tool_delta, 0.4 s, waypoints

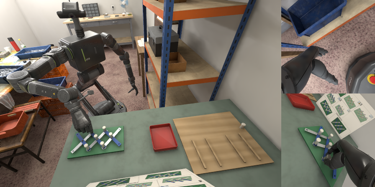R -312 584 400, 1 100 -3, 59 -3 -81, 3, tips 15 34 124, 16 59 126, 6 45 62, -10 43 56, -22 41 51. L -182 1125 1336, -51 84 -20, -84 -54 -12, 96, tips 15 12 123, 21 -106 124, 4 -106 125, -13 -107 122, -28 -104 102. Base. Camera 1472, -4 65 76, 100 6 0

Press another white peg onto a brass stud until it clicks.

R500500501500500500511t500492500i499508500m500500502r500499502l501498503 L500500500500500500500 B500500500
